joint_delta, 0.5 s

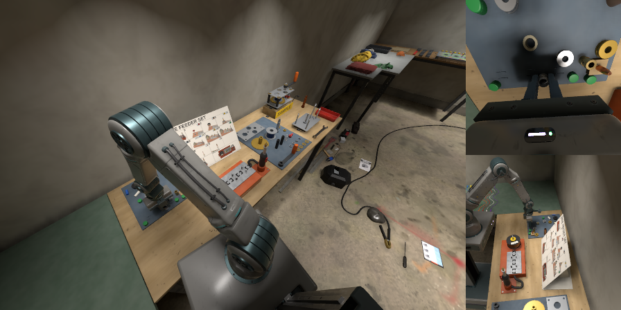R joints -26 42 2 116 -5 22 21, 455 210 24, 0 0 -100, 19 -98 0, 20. Torso joints 594. Base. Camera -9 108 765, 57 -36 -73, -54 -84 0

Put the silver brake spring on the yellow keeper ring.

R526426508535501539480489 B500500500
